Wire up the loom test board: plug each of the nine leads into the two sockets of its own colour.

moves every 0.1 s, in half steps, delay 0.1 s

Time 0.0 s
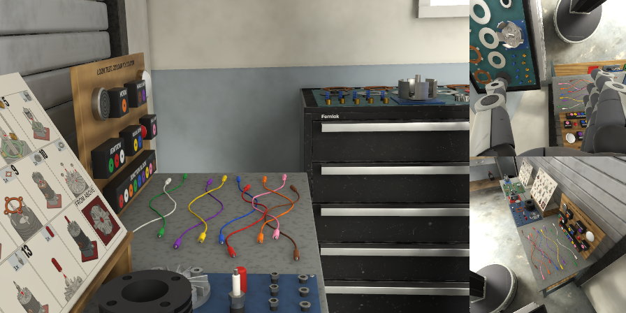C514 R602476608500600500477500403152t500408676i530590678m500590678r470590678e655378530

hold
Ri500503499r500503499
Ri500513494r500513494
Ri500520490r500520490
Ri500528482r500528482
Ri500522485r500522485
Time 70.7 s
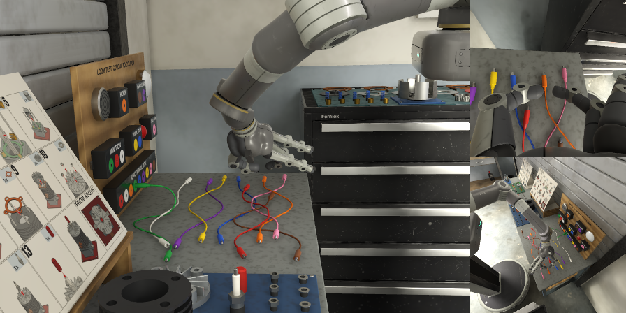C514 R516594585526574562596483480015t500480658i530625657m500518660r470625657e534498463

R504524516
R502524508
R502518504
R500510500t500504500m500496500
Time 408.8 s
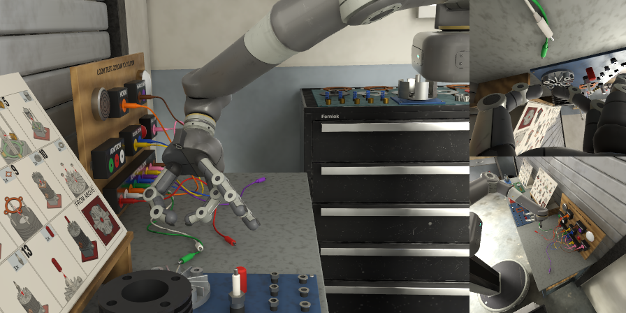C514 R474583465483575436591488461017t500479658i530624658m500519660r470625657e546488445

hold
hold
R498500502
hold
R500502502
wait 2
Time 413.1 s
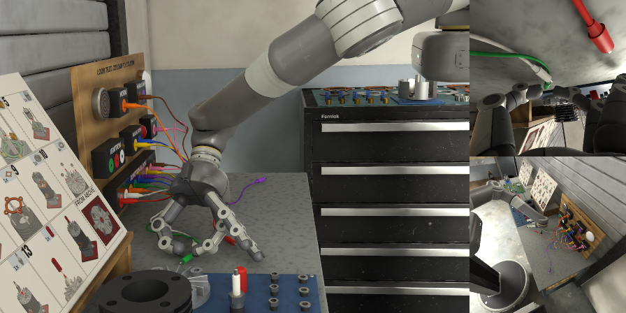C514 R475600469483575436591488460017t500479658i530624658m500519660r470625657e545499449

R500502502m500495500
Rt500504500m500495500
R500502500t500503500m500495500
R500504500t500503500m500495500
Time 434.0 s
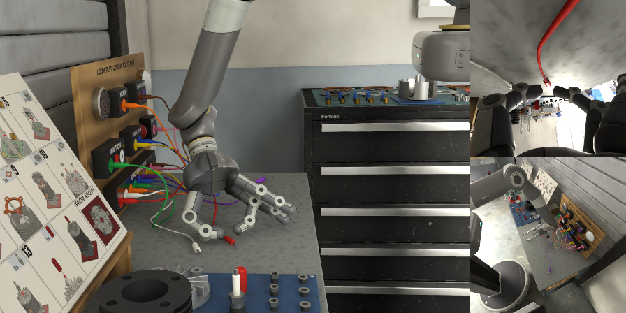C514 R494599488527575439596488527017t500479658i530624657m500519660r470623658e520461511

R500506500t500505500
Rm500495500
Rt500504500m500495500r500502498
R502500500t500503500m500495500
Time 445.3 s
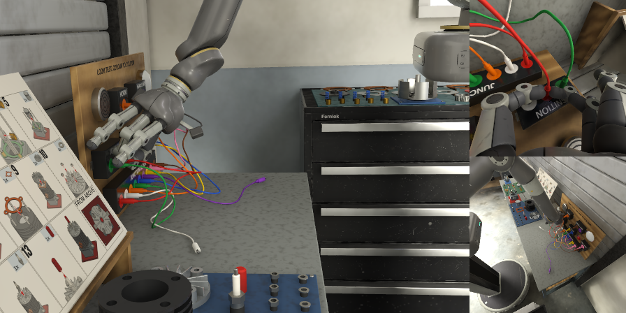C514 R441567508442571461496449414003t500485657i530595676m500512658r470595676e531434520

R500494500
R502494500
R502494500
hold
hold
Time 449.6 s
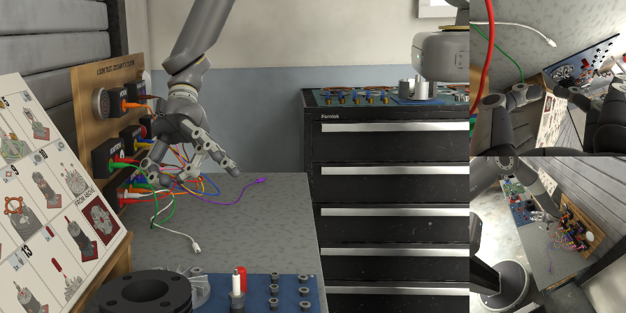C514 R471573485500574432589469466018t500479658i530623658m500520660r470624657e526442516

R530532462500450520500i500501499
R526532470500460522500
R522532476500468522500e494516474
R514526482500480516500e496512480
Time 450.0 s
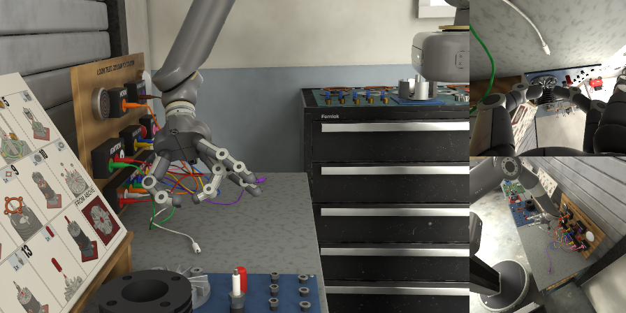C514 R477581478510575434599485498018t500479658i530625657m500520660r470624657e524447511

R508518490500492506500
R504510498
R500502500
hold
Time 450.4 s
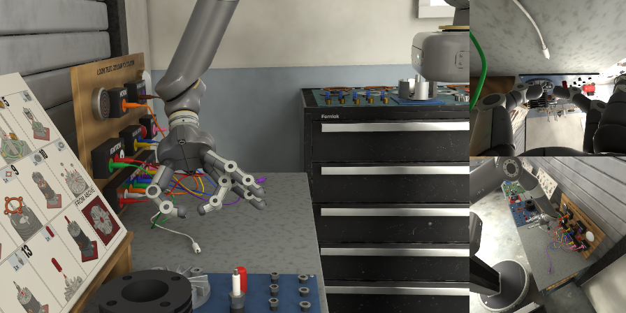C514 R478583476510575434599488501018t500479658i530625657m500520660r470624657e524449510

hold
R502508504
R504520508
R504534510
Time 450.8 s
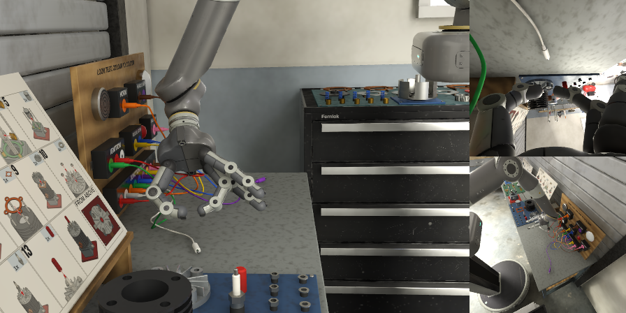C514 R478585477510575434599488501018t500479658i530625657m500520660r470624657e523450510

R504544512
R502548512
R500544510500502500500
R502536506
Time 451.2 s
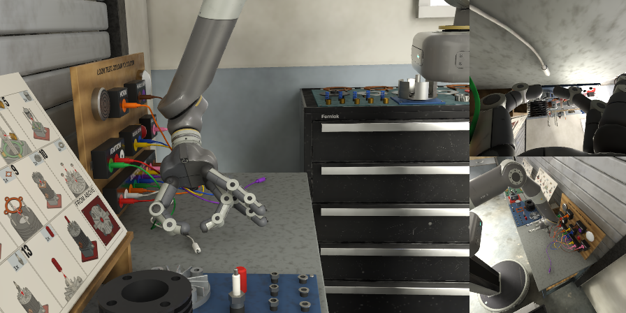C514 R479595479510575434599487501018t500479658i530625657m500520660r470624657e521459512

R500526504
R500518502
R500510500t500504500m500496500
R500506500t500505500m500495500
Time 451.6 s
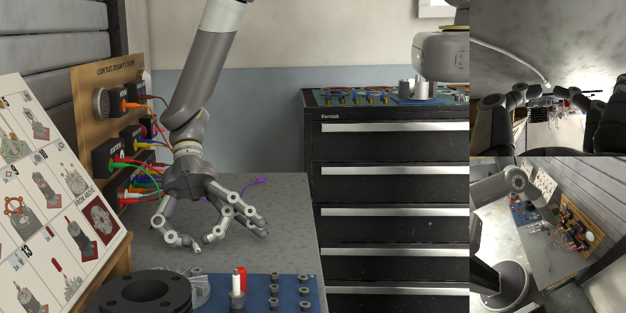C514 R479600480510575434599487500017t500479658i530625657m500519660r470624657e520462512

R500504500m500495500
Rt500504500m500495500
Rt500503500m500495500
R500502500t500503500m500495500
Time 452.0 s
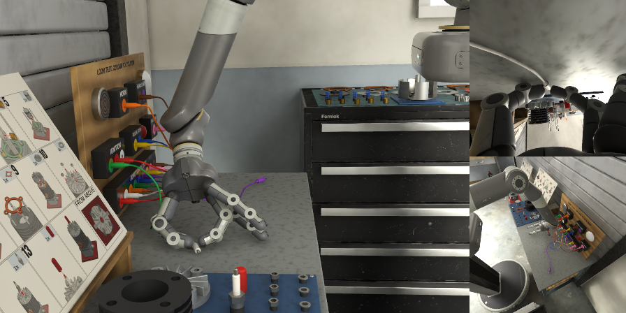C514 R479600480510575434599487500006t500484658i530625657m500513660r470624657e520463512

R500506500t500504500m500495500
Rt500504498i500499501m500493496r500499501
Rt500513492i500496504m500479486r500496504
Rt500521485i500493506m500467474r500494505
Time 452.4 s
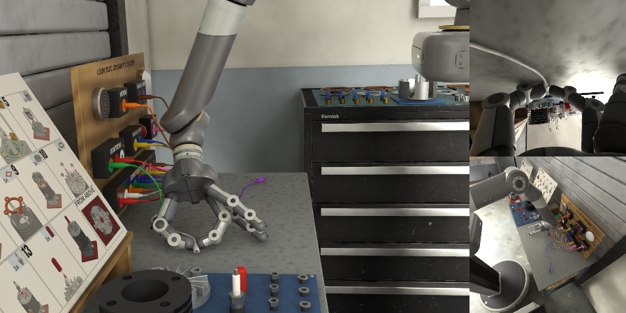C514 R479601480510575434599488500003t500485658i530624658m500511661r470624658e520464512

Rt500523483i500491507m500464470r500492506
Ri500490508r500492506
Rt500524482i500491507r500492506
R500500498500500502500i500492506m500464471r500492505
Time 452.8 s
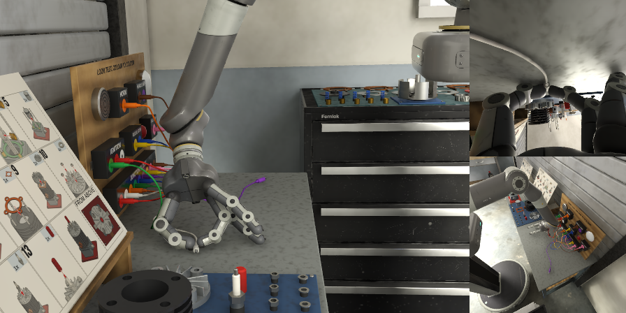C514 R479601480511575434599486500002t500485659i530616664m500511660r470614665e520464512

R498498498r500492505
R498492498t500525481i500493505r500492505
R498484500m500464470r500492505
R500478500i500495503r500492504
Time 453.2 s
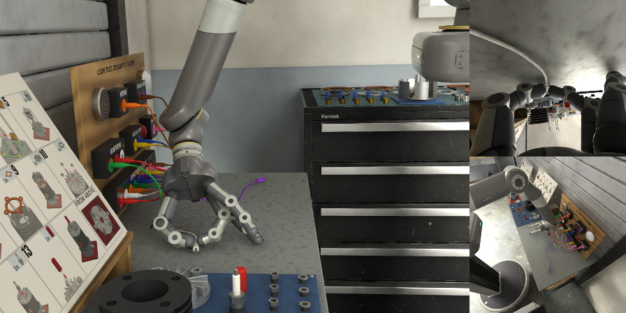C514 R479599480510575435599487500002t500485659i530610669m500511661r470605671e520462512

R500474500i500497502r500492504
R500474500i500497502r500493504
R500478500i500496502r500495503
R500486500i500497501
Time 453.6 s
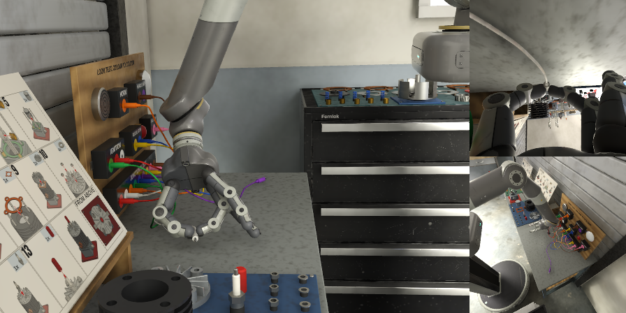C514 R479593480509575434599488500002t500485659i530606671m500511661r470597675e521457512

hold
Ri500496502
Ri500494503
hold
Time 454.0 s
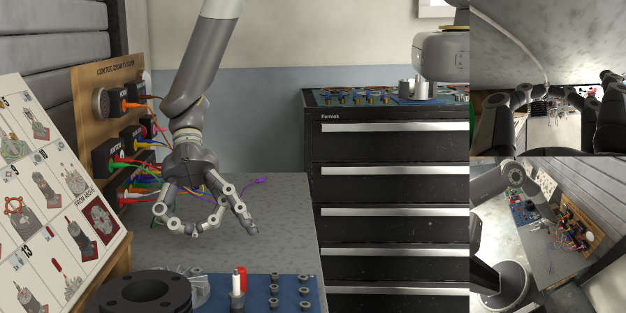C514 R479593480510575434599488500002t500485659i530601673m500511661r470595676e521456512

R500494502i500495502
R498486504500502498500i500496502
R492474510500510490500
R488464518500522482500
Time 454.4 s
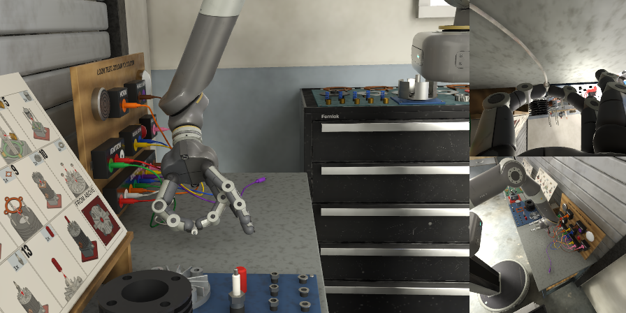C514 R478590481510575434599484497002t500485659i530596676m500511661r470595676e522454512

R482460530498534478500
R478460536494544476500
R475458540494552484500
R475458540496556492500
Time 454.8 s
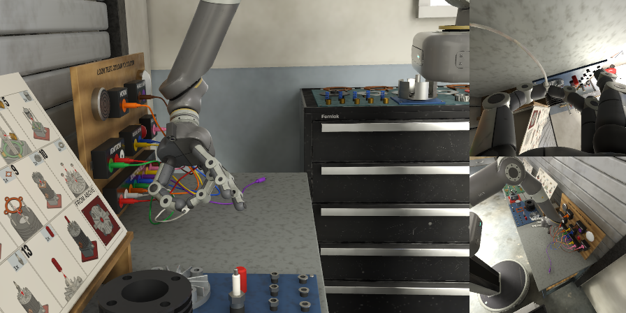C514 R473581488499572430589469467002t500485659i530595676m500511661r470595676e524448519

R478460538498560496500
R478464538500562498500
R478468538500560500500
R476470538500560502500
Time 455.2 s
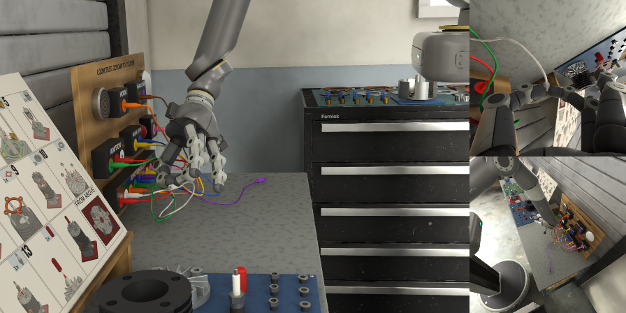C514 R467573497469571437564467430002t500485659i530595676m500511661r470595676e530435523

R473472540500560500500
R473476542500560500500
R471478544502560500500e518468480
R467480544502558500500e514476470
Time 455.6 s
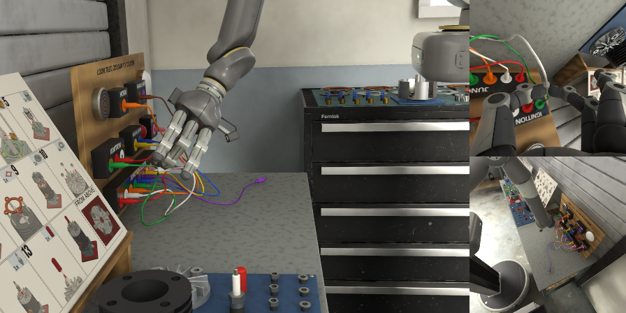C514 R461567507444572458525467409002t500485659i530595676m500511661r470595676e535426523

R463482542498552500500e508486474
R459488539496544500500
R458490531496532502500
R460494519498522502500
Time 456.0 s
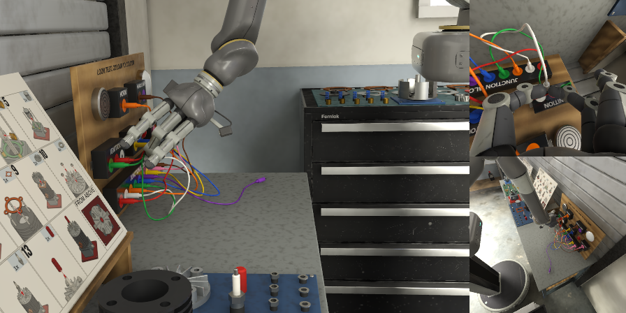C514 R452564515434571477494464407002t500485659i530595676m500511661r470595676e536425519

R468498512
R478500504
hold
R496500500500502500500
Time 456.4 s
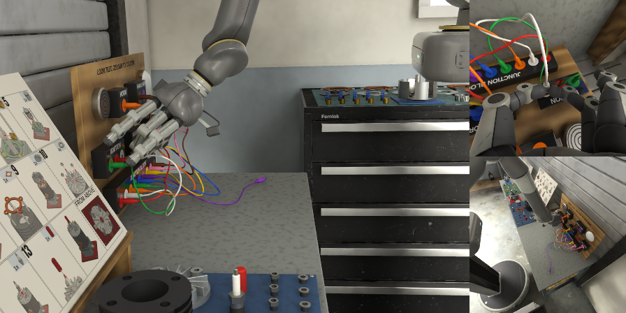C514 R447564517432571480490464407002t500485659i530595676m500511661r470595676e535426518

hold
R498500500
hold
R496502502
R492504502
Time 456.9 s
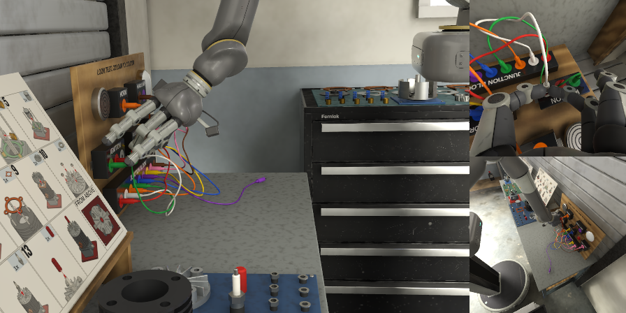C514 R447564517432571481489464407002t500485659i530595676m500511661r470595676e535426518

R490502502
R490500504
R490500504
R492500502
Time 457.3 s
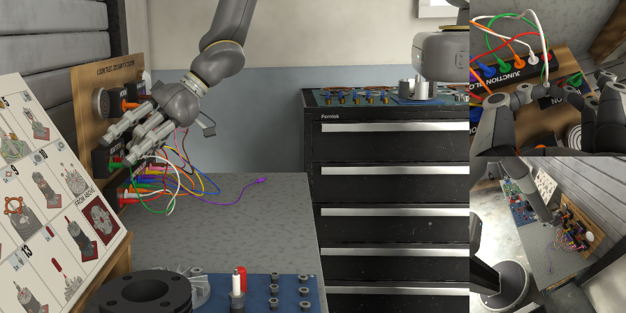C514 R445565517432571480489464407002t500485659i530595676m500511661r470595676e535427519

R492500502
R492500502
hold
R494498504
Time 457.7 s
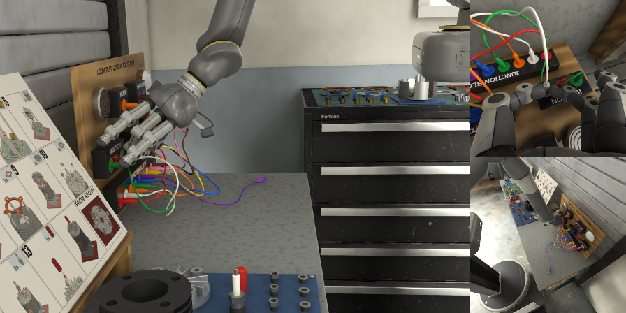C514 R444565517432571480489464407002t500485659i530595676m500511661r470595676e534428519

hold
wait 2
R494498502
hold
R492498502
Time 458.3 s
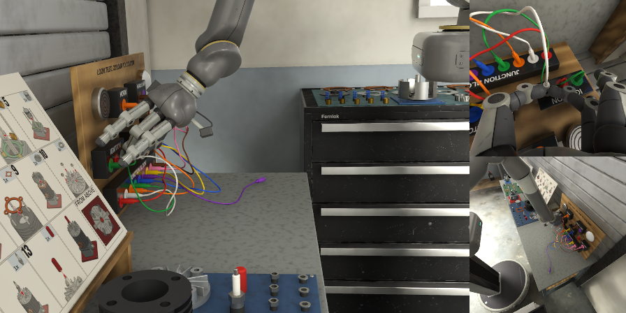C514 R444565517433571480489464407002t500485659i530595676m500511661r470595676e534428519

hold
R490498502
hold
R488498502
hold
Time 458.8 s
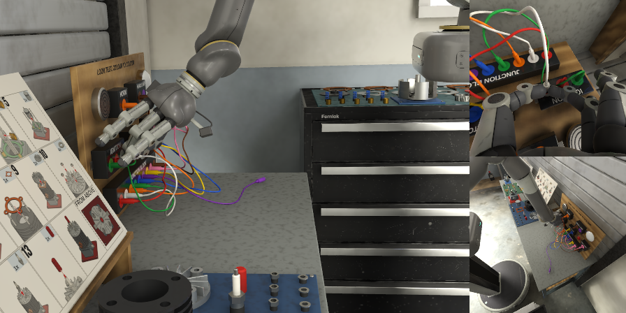C514 R444565517433571481489464407002t500485659i530595676m500511661r470595676e534428519

hold
R490498500
hold
hold
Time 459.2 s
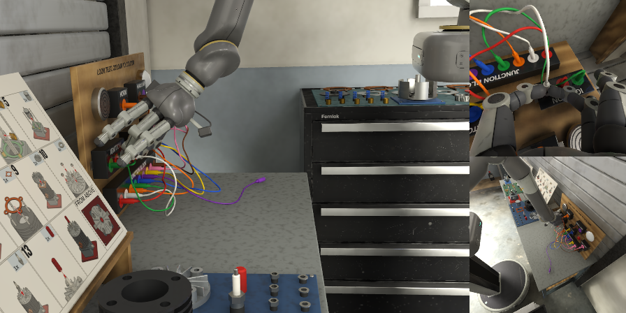C514 R443565518433571481489464407002t500485660i530595676m500510661r470595676e534428519

R492498500
R494496500t500525481
Rt500519486i500507496m500472479r500507496
Rt500506494i500517491m500491492r500519489
Rt500496499i500528482m500506499r500520488
Rt500495499m500508500r500517489
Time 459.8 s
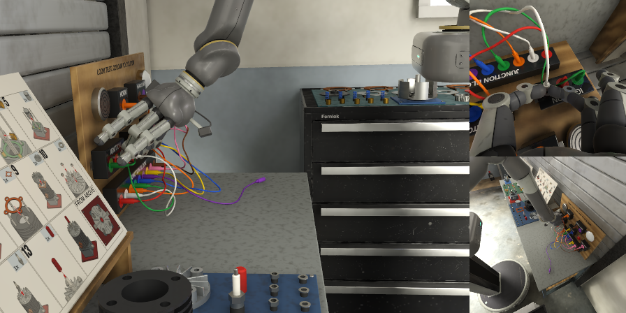C514 R443564517433571481489464407003t500484659i530607671m500510660r470606670e534428519

Rt500494499m500509501r500513490
Rm500508501r500510492
Rt500496499i500504496m500507501
R500502498498498502500r500504497
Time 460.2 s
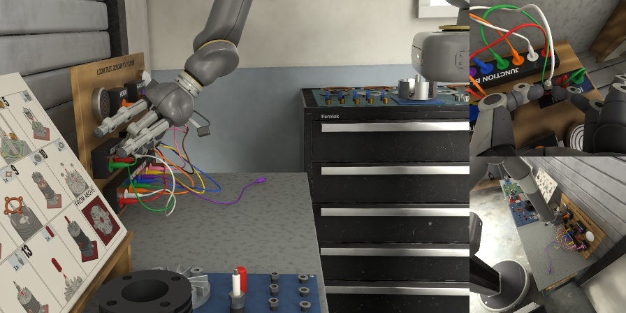C514 R443564518432571481489464407015t500479658i530622660m500517659r470622659e534428519

R502508496490494510500
R502514496484492520500t500505500i500503497m500499501
R502516498482492522500m500497501
R500514496484494518500t500505501m500496501
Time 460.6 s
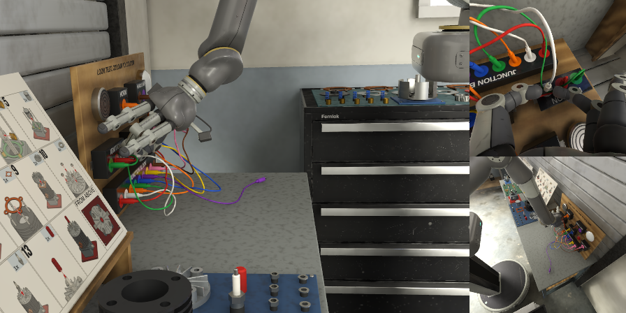C514 R443566517427562472497456410016t500480657i530621660m500519659r470625657e531433526

R500508496490496510500t500504501m500496501
R500504498m500496501
Rt500503500m500501500
Rt500507495i500502498m500487492r500497503
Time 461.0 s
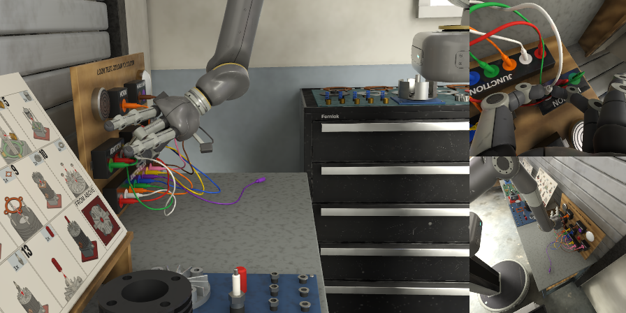C514 R443567517424556467501451413008t500483658i530621660m500515660r470625657e530436530

Rt500516489i500498501m500474482r500493506
R500502500t500522484i500495504m500465473r500493506
R500500498500500498500i500493505m500467476r500492506
R500496500498492488500i500495504r500492506e502490484
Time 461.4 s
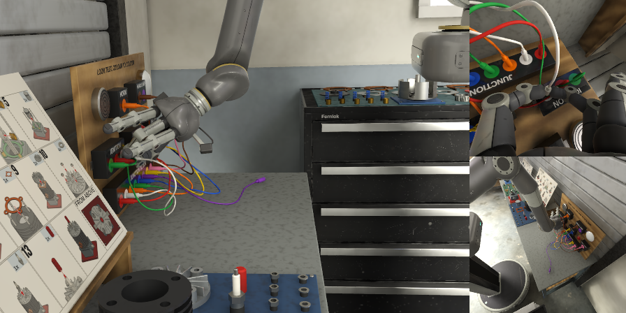C514 R442567517424556467501451413004t500485657i530614666m500512658r470619662e530436530

R500492502498486476500t500522485i500497502m500467476r500492506e504486474
R496494502500490480500i500499500r500492505e502490480
R490496502500496490500r500492505
R486498502i500501499r500492505
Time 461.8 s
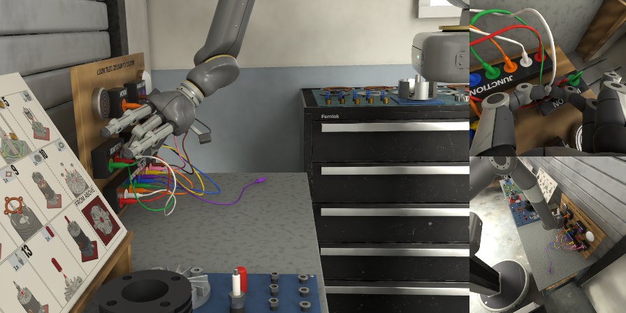C514 R443567517434565462501450414004t500485657i530606672m500512658r470609669e531435526

R482498502r500492505
R480496502r500492504
R478496502
R474496502
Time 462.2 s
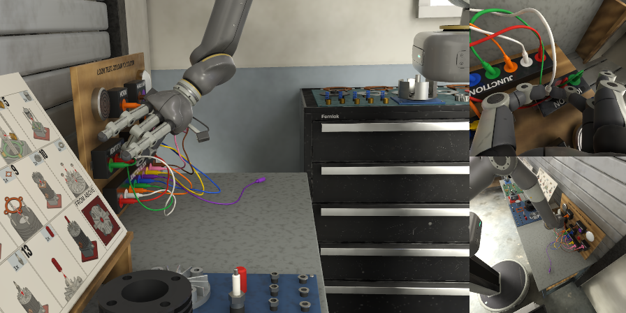C514 R442567517435565461500449414004t500485657i530603673m500512658r470600674e531435526

R470496502r500496501
R472496502
hold
R480494502
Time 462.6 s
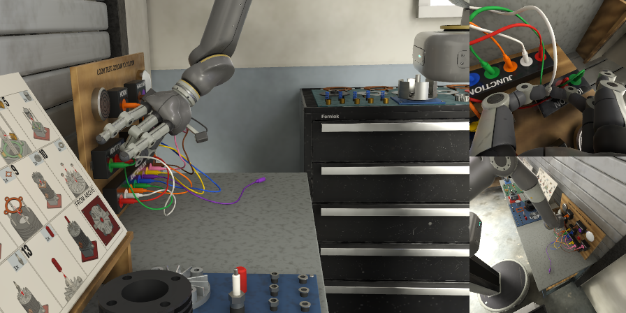C514 R441567517435565461501449414003t500486656i530603673m500512658r470595676e530436527

R492494500
R498494500
R502496500
R502496500
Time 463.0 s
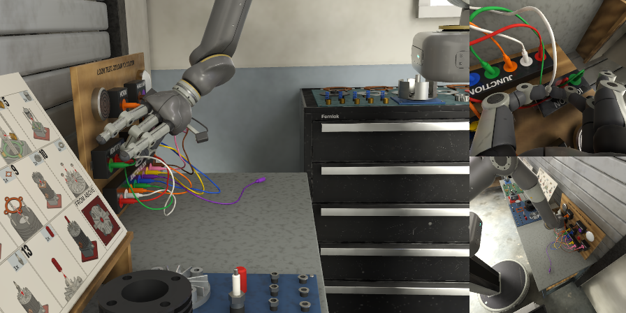C514 R442567517434565461500449414003t500485657i530603673m500512658r470594676e531435527

hold
hold
R496496502
R490496502
R484496502
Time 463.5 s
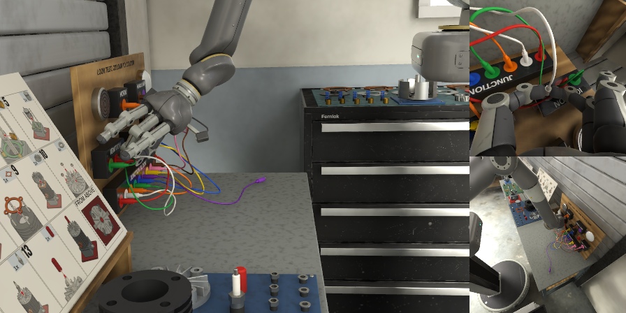C514 R442567517435565461501449414003t500485657i530603673m500512658r470595676e531435527

R480496502
R480496502
R480496502
hold
hold
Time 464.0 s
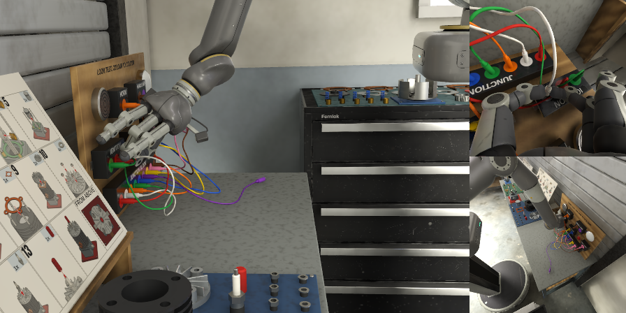C514 R441567517435565461501449414003t500485657i530603673m500512658r470595676e530435527

R486496500
R492494500i500506496
Rt500516490i500510494m500474484r500508497
Rt500504496i500516488m500491495r500519490
R490496500t500496500i500513491m500504501r500523486
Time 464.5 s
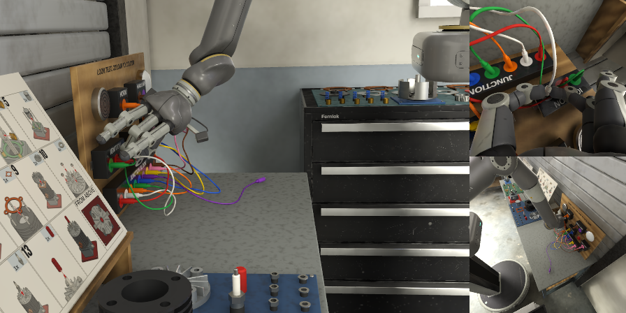C514 R442567517435565461500449414004t500485657i530608670m500512658r470598674e531435527

Rt500495501i500514488m500506502r500519487
Rt500495501m500507502r500514489
Rt500495502m500507503r500509493
Rt500495502m500507503
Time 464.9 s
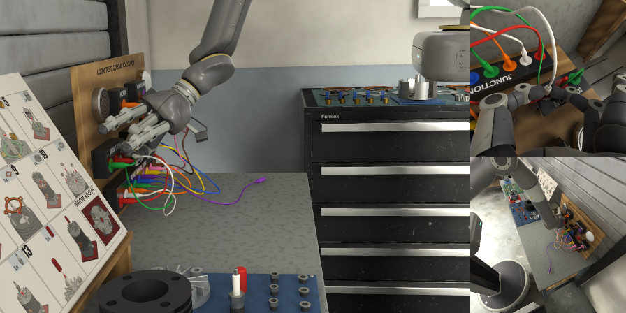C514 R441567517434565461501449414008t500483656i530623658m500514658r470621660e531435527

R496498500t500495503m500508504
R504500498500504500500t500494503
R514500496502508502500t500497502m500501503
R520502494502508502500t500500501m500498502
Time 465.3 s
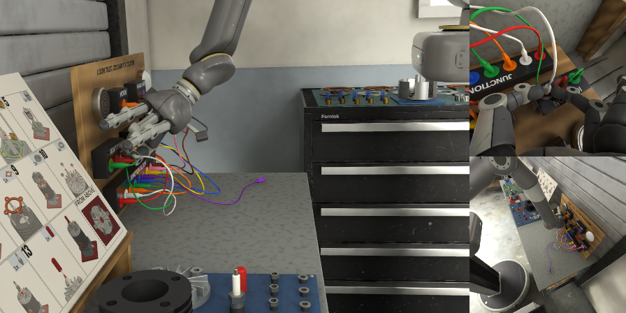C514 R442566517433564463499449414013t500480658i530624657m500516659r470625657e531434526

R518502492502508500500m500496501
Rm500495500
Rm500495500
Rm500494500
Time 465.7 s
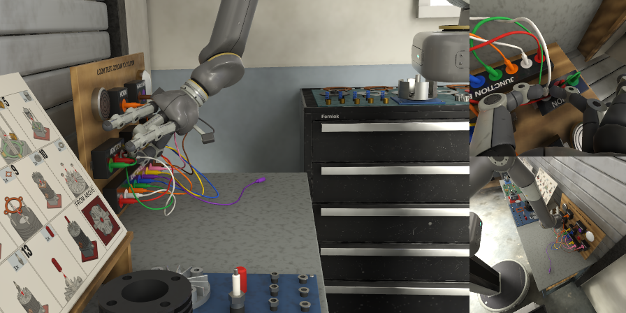C514 R445566516431564467495450413009t500480658i530624657m500512661r470625657e532433524

Rt500505498i500499501m500493496r500499501
Rt500515492i500497503m500479486r500496503
Rt500523485i500495505m500469474r500493506
Rt500524484i500492506m500466472r500493506
